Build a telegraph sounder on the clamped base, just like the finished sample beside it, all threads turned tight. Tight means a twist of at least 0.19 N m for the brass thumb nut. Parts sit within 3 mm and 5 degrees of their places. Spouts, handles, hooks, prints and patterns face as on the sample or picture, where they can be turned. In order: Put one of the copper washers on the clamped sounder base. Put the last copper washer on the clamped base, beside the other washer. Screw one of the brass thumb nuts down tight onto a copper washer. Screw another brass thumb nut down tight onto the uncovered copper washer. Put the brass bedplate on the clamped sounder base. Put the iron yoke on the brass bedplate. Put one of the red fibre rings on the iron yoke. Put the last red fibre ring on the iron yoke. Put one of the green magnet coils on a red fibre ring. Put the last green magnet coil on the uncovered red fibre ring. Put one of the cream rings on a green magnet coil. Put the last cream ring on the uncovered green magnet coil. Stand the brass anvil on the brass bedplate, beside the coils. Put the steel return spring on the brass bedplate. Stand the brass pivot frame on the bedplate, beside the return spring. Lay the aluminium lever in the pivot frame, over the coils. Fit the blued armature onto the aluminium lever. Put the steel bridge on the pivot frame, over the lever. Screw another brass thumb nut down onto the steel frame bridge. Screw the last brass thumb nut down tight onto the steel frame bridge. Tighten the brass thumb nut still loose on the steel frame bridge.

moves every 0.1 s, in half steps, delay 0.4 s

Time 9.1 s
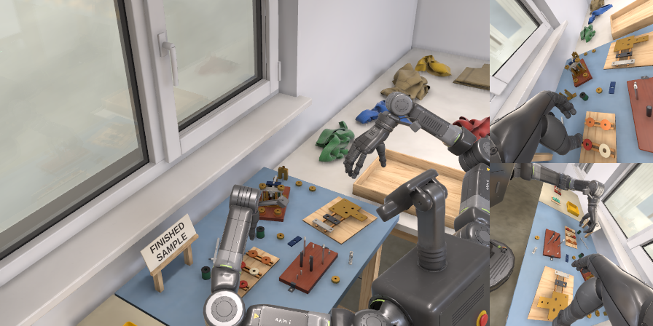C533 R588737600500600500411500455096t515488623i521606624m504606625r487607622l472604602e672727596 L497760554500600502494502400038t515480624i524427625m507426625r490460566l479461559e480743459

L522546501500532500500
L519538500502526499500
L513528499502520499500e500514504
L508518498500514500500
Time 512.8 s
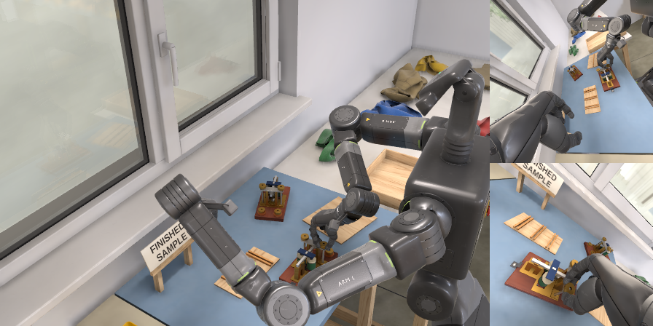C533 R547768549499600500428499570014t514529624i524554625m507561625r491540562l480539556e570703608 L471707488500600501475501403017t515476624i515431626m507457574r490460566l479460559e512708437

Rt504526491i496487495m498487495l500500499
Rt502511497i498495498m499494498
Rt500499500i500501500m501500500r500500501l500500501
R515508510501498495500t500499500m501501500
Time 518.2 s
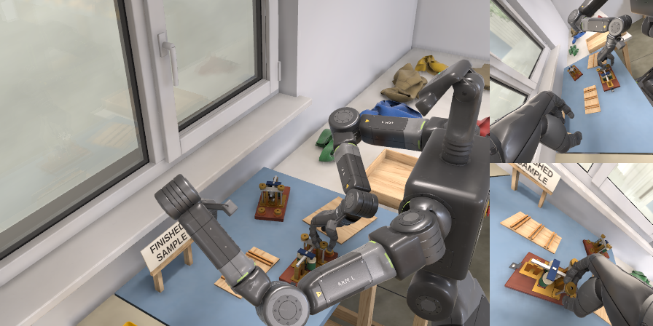C533 R548768548500600499428501569027t513523624i525562624m506567623r491540560l479539555e570703608 L471707488500600501475501403017t515476624i515431626m507457574r490460566l479460559e512708437

Ri495508502m501508503r500500502l500500502
Rm500506503
Ri498501502r499500502l500500502
Ri498500501r499501502
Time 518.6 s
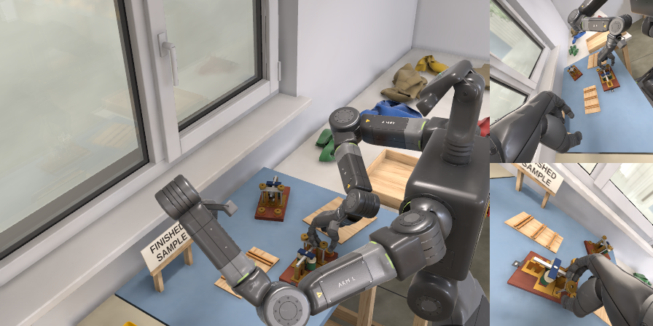C533 R548768549500600500427500568033t515524624i525572624m507571624r491540563l478539557e570702609 L471707488500600501475501403017t515476624i515431626m507457574r490460566l479460559e512708437

Ri499498501m500504502l501500501
Ri500497501m500503502
Ri501496500
R509506507t500499500i502497499m500499500
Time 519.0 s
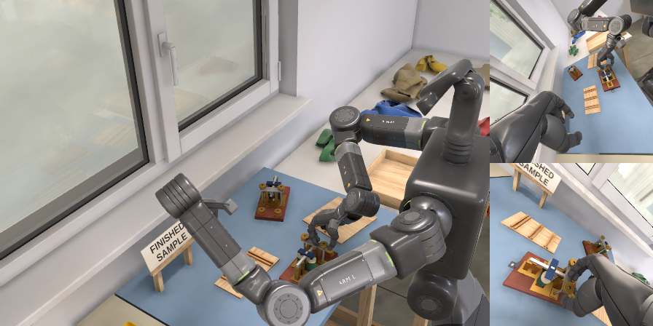C533 R548768550499600500428499569036t515524624i521576626m507574626r490540565l478539559e570702609 L471707489500600501475501403017t515476624i515431626m507457574r490460566l479460559e512708437

R509500504i502497499
R509486504i502498499m499499500
R508468505501498497500m499498500
R498458508501492497500
R488464514502482499500m500499499
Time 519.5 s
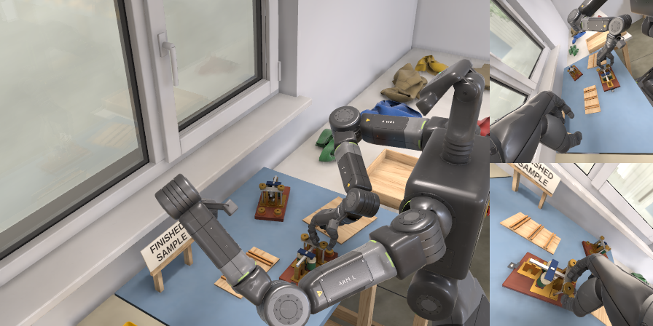C533 R548768550499600500428499569034t515524624i522572626m507573626r490540566l479539560e570702609 L471707488500600501475501403017t515476624i515431626m507457574r490460566l479460559e512708437

R476476521500474500500
R471492526500468500500e527470538
R470502527500466500500e529474536
R470504525500468500500
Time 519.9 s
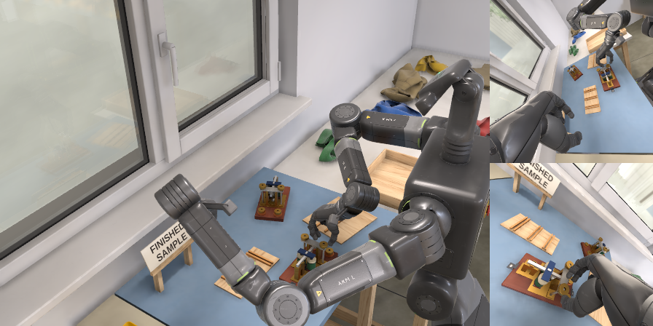C533 R547762551501600501425500566033t515523624i523571625m506571626r490540566l479539560e571697612 L471707488500600501475501403017t515476624i515431626m507457574r490460566l479460559e512708437

R476504521500470500500
R478502518498474501500
R485502514498482501500
R492502510500488500500
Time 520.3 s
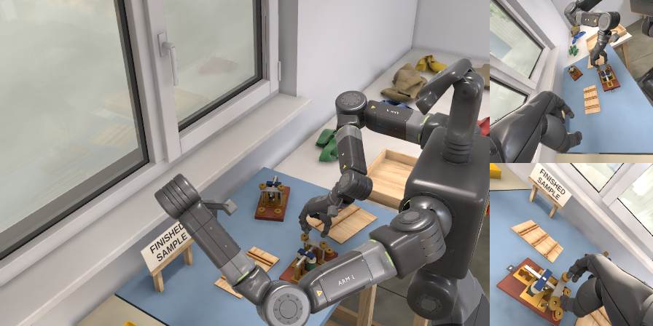C533 R540761556501600501411501545033t515523624i523571625m506571625r490540566l479539560e577692620 L471707489500600501475501403017t515476624i515431626m507457574r490460566l479460559e512708437

R496500505
hold
hold
hold
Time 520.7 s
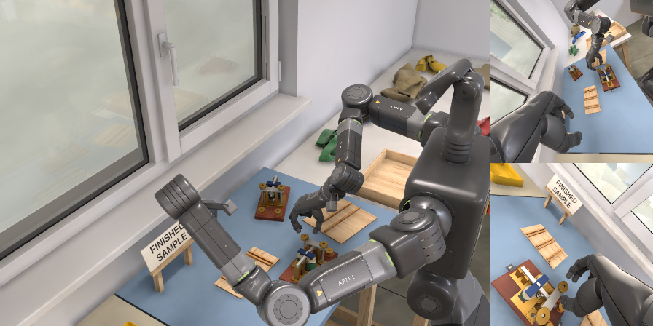C533 R536762559501600501405501532033t515523624i523571625m506571625r490540566l479539560e582691624 L471707488500600501475501403017t515476624i515431626m507457574r490460566l479460559e512708437

hold
hold
hold
hold
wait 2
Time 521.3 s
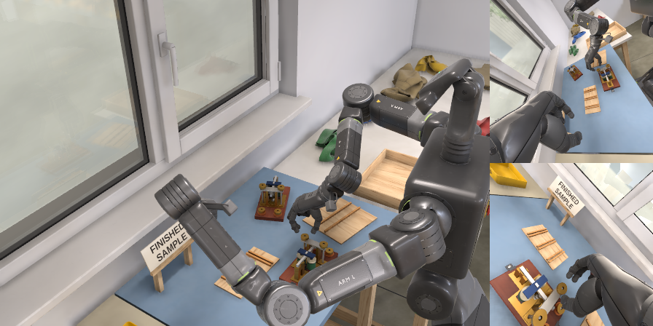C533 R535762559501600501405501531033t515523624i523571625m506571625r490540566l479539560e582691624 L471707488500600501475501403017t515476624i515431626m507457574r490460566l479460559e512708437

R502498499
hold
R502498499
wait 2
R503506498498498501500m500499500
R503514498t501503500i500499500m500498500r500500499
R502520499498500501500t500501500m500499500r501500500
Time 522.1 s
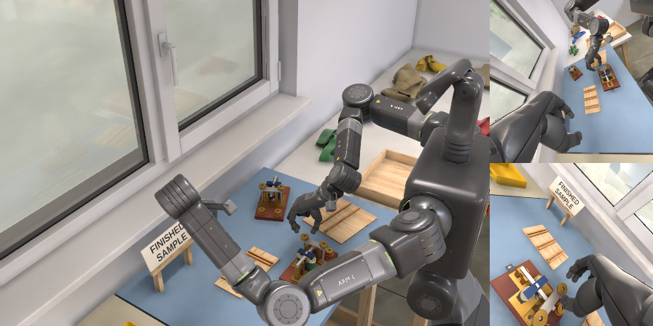C533 R535762559501600501405501531033t515523624i523571625m506571625r490540566l479539560e581691624 L471707488500600501475501403017t515476624i515431626m507457574r490460566l479460559e512708437

R502522499497500502500t500504500i500498500m500498500
R503520501t500499500i500500501m501500500e500510500
R504516502r499500500
Rm500501500
hold
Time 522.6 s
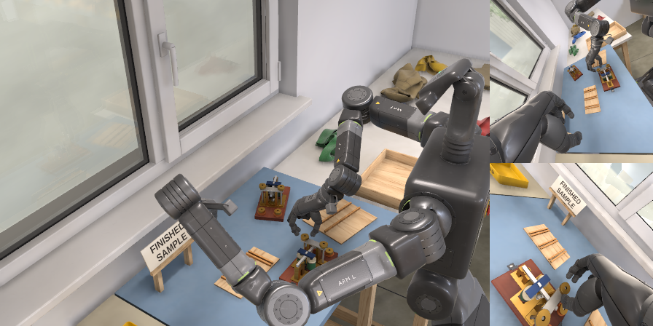C533 R535765559501600500405501530030t515525624i523570625m506570625r490540566l479539560e582694624 L471707488500600501475501403017t515476624i515431626m507457574r490460566l479460559e512708437

Ri500500499
hold
R503500501500498500500t500499501
R503500501501486502500
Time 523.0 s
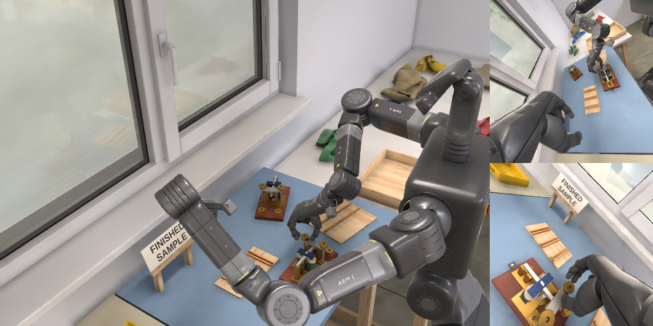C533 R535768559500600499405500530031t515524624i523570625m506570625r490540566l479539560e582695624 L471707488500600501475501403017t515476624i515431626m507457574r490460566l479460559e512708437

R503500501501472502500
R503502501500466500500
R504502502500458500500
R504502502500432500500e532466527
R505504504502406499500t497498500
R505504504500402500500e523432512
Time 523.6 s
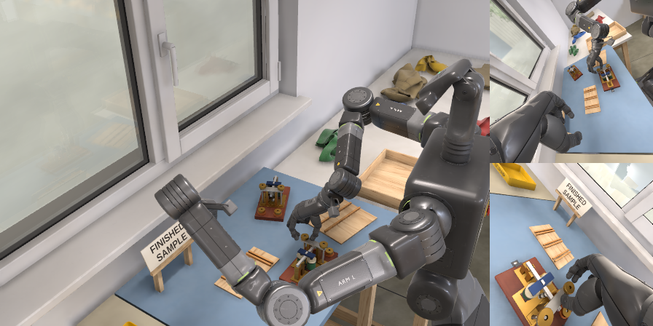C533 R535768558500600499402500517031t516524625i524570625m506570625r490540566l479539560e584694627 L471707488500600501475501403017t515476624i515431626m507457574r490460566l479460559e512708437

R504502502498412501500
R502496499498422501500t500500499
R502498499498446501500
R498492501499472503500t501501500
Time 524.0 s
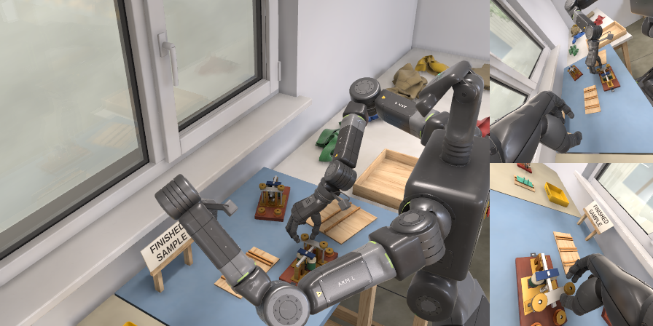C533 R535768558501600500406502466031t516524625i524570625m506570625r490540566l479539560e590684631 L471707488500600501475501403017t515476624i515431626m507457574r490460566l479460559e512708437

R497494502499484503500e477448449
R497494502499486503500
R504498502498486501500e481462453
R506498499499484498500e490488480
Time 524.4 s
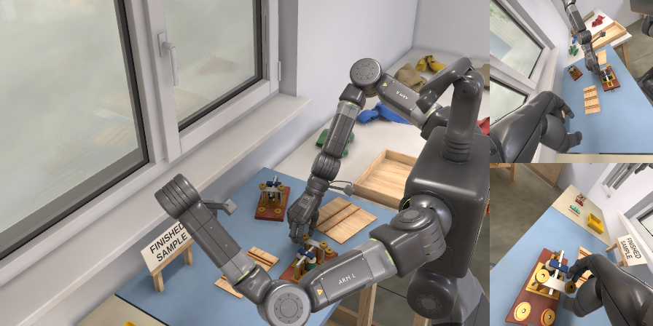C533 R535768558501600500432500427031t515524624i524570625m506570625r490540566l479539560e585666622 L471707488500600501475501403017t515476624i515431626m507457574r490460566l479460559e512707437

R507500500501484497500
R507500503502482499500e498506501
R505500504502484499500
R504498502500484500500
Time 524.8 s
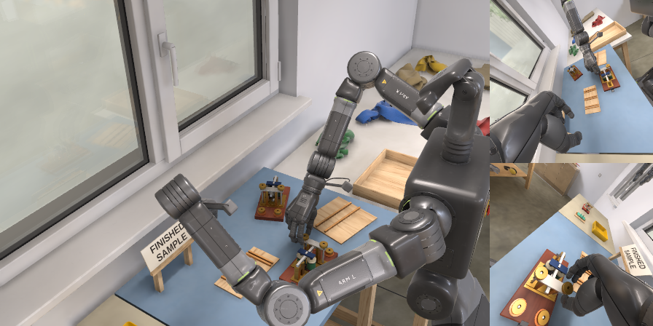C533 R535768558499600499439499420031t515524624i524570625m506570625r490540566l479539560e582659613 L471707488500600501475501403017t515476624i515431626m507457574r490460566l479460559e512708437

R503498501500484500500
R502498499500484500500
R502498499500484500500e496506500
R501498502500486500500
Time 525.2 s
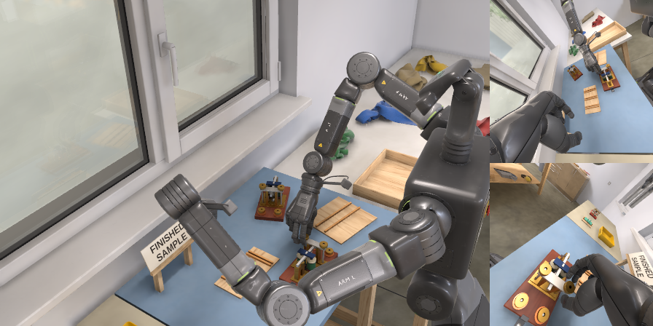C533 R535768559501600500449500414031t515524624i524570625m506570625r490540566l479539560e581659613 L471707489500600501475501403017t515476624i515431626m507457574r490460566l479460559e512708437

R503498501498470501500e496514505
R503498498498432501500e487542510
R503498498500400500500e480570514
R502500503502388499500e473592509
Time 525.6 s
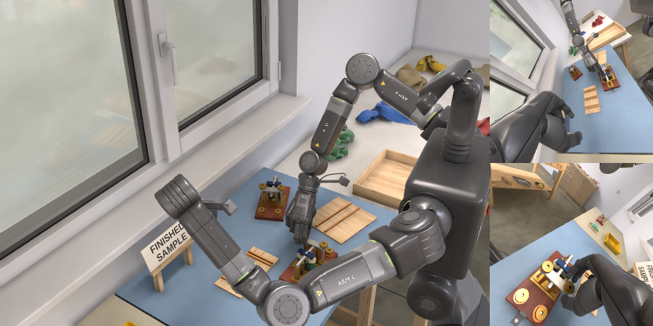C533 R535768558501600500460500408031t515524624i524570625m506570625r490540566l479539560e580660613 L471707488500600501475501403017t515476624i515431626m507457574r490460566l479460559e512708437

R502500503500386500500e466600494
R504498502500384500500e463598478
R510500506502396499500t500505500i501500500m500496500e461574462
R515500510503426498500i503500500m500495500e470538462 Le499502503
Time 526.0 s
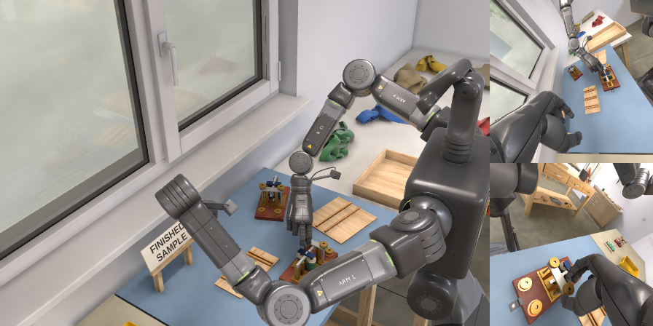C533 R535768558500600500522500402031t515524624i523571625m506570625r490540566l479539560e577673615 L471707488500600501475501403017t515476624i515431626m507457574r490460566l479460559e512708437

R518500515503454498500t500505500i504501500
Rt500504500m500495500
Rt500504500m500495500
Rt500504500m501495500
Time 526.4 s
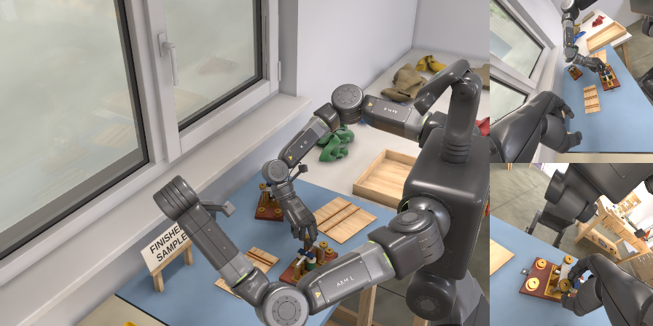C533 R533768556499600499576500435030t515526624i519574625m506568625r490540566l479539560e570688609 L470707487500600501476501403017t515476624i515431626m507457574r490460566l479460559e512708437

R517500520504498495500t499504500i506502500m501494500
R518500519504500495500t499504500i507502500m501494499
R518500519504504495500t500501499m501499499
R518500519504516495500t501509497i506496500m500496498r500500499l500500499
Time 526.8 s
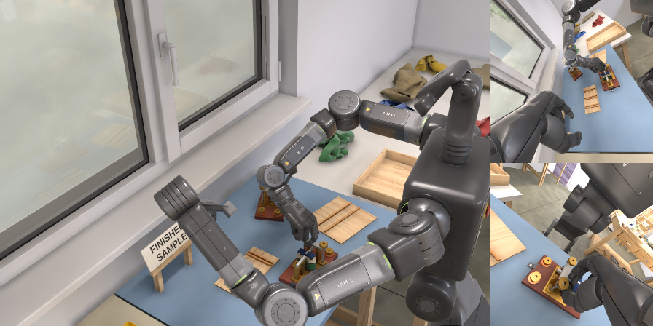C533 R533768556498600498583500444022t516532624i517574625m505564626r490540566l479539560e569688608 L471707488500600501475501403017t515476624i515431626m507457574r490460566l479460559e512708437

R520500518504536495500t502519493i505490499m500491496r500500497l500500497
R519500517502562496500t504528487i504484497m499487494
R518500515502582496500r500500497l501500497
R518500510502592496500t509524489i502484496r500500497
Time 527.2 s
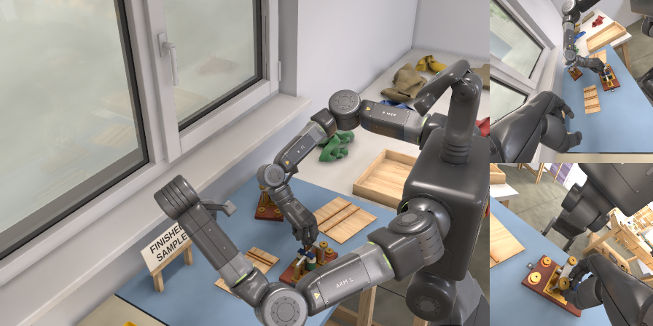C533 R533768556499600499580500439017t515535624i518575625m506559625r490540566l479539560e570688610 L471707488500600501475501403017t515476624i515431626m507457574r490460566l479460559e512708437

R519498505501594497500t510516493i501490498m500495498r500500497l501501498
R520498502501596497500t511518492i500491498m501492497r500500497l500500498e540448532
R519498500499598498500t512518492m501491496r500501497l500500498e527430510
R517498497499598498500t512520491i499491497m500488494r500501497l500500498
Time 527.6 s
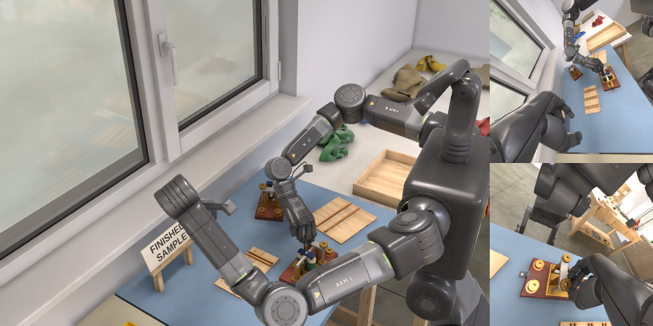C533 R533768558499600500541500409002t507544620i521569625m505552622r490540562l479540556e579685621 L471707489500600501475501403017t515476624i515431626m507457574r490460566l479460559e512708437

R519498496499586498500l500501498
R519498496499560498500t512519492i500493498r500501498l500501498
R519500496499536498500t512517493i500495499
R519500496496526498500m499485493r500501499l500501499
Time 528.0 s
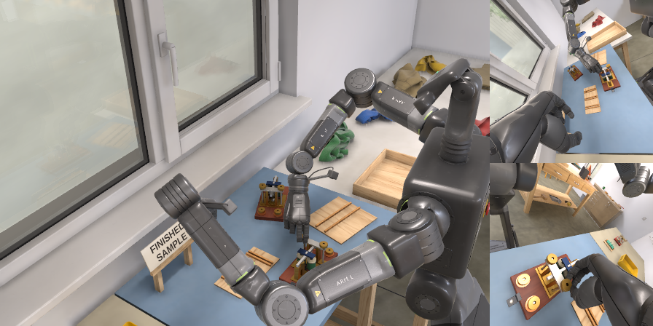C533 R533768559500600500473500404000t506548619i522564624m507556624r490540559l479540553e585671623 L471707489500600501475501403017t515476624i515431626m507457574r490460566l479460559e512708437

R519500496496526498500t511514494i500497499r500502499
R519500496499526498500t511512495m498486494e492484479
R519500496501526497500t511509497i500499500m496487495e495492487
R518502499502526496500t510507498i500501500m496488495e497494490
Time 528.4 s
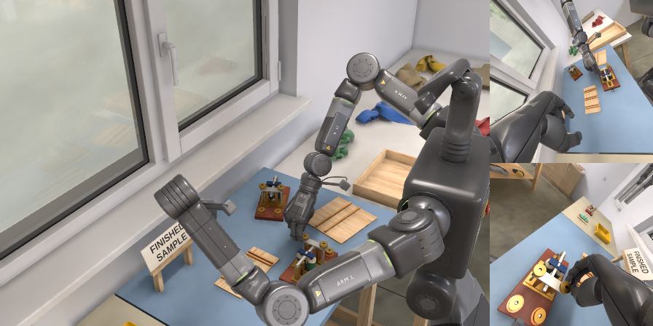C533 R533768559499600500439500421000t506550619i523560623m507557625r490541556l478541551e582660615 L471707488500600501475501403017t515476624i515431626m507457574r490460566l479460559e512708437

R518502499501538497500t510505499i500502501m498488495e492492482
R517502497499566498500t510501500m499491495e488494479
R518502499499578498500e487508489
R522502498501562497500t510500500i500501500e489522502
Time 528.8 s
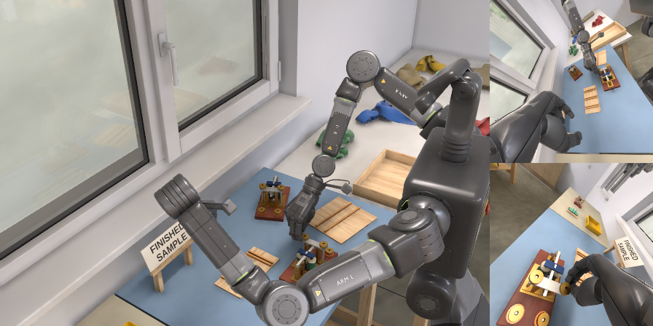C533 R533768559499600499424499435000t506551619i523560623m506558627r490543556l478542551e582658612 L471707489500600501475501403017t515476624i515431626m507457574r490460566l479460559e512708437

R521502497500544496500t510501501i499500500e492526510
R520502495500532496500t510504500i500498500m500489495e493528511
R519502493501526497500t510507498i500496499m500487494e495530515
R519502493501524497500t510506498i500497499m499487494e494530510
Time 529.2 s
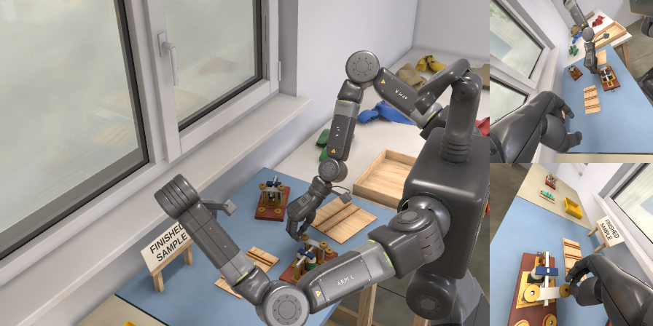C533 R533768559498600499404498471000t506551619i523562624m506559626r490543556l478542551e580659611 L471707488500600501475501403017t515476624i515431626m507457574r490460566l479460559e512708437

R518502492499524498500t510503499i500500499m498488494e494534510
R518500492499524498500t510500500i500502500m499489495e496538516
R516500493500524496500t510498501i500502501m500490496e496542516
R516500493500524496500t510500500m500489496e494540510
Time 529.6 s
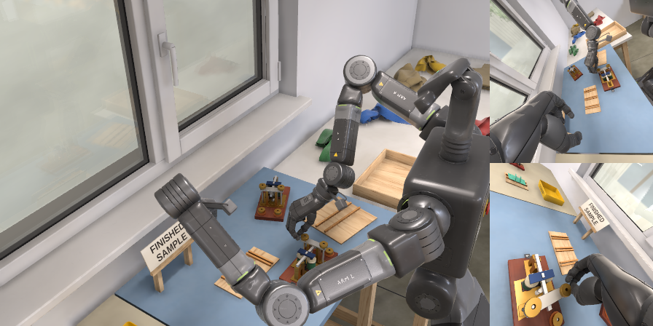C533 R533768560499600500400499492000t506553618i523559623m507559626r490543556l478542551e579665614 L471707489500600501475501403017t515476624i515431626m507457574r490460566l479460559e512708437

R518500492499524498500t510502499i500498500m499488495e494542506
R518500492499524498500t510502498e494544506
R518500492499524498500t510501499e492538502
R515498491501524497500e488526495
